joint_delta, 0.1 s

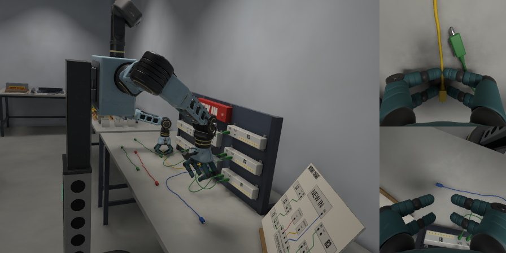R joints 42 106 -73 130 78 -58 -77, 288 -401 174, 2 1 -100, -30 95 0, 24, tips 19 -20 109, 19 20 109, -19 20 109, -19 -20 109. L joints 14 39 -28 78 40 -76 -2, 436 356 -7, 1 3 -100, -96 27 0, 0, tips 19 7 109, 19 -9 109, -19 -14 109, -19 14 110. Torso joints 806. Base. Camera -184 -1214 589, 44 87 -22, 90 -43 9

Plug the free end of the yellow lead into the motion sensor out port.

R500499501500500499500501t500499500i500500500m500500500r500500500 L501499499497498501500500t500495500i500504500m500501500r500499500 B500500500
